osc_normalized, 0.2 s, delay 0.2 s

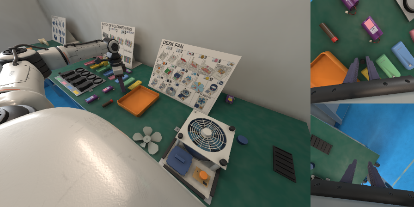R 315 -329 137, 0 0 -100, -90 -43 0, 40. L 413 562 22, 0 0 -100, 49 87 0, 26. Base. Head 40 46. Camera 132 52 444, 53 45 -72, 64 -77 0

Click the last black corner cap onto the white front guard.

[0.000, 0.000, 0.000, 0.000, 0.000, 0.000, 0.38, -0.001, 0.000, -0.015, 0.000, 0.000, 0.000, 0.60, 0.000, 0.000, 0.000, 0.000, 0.000]
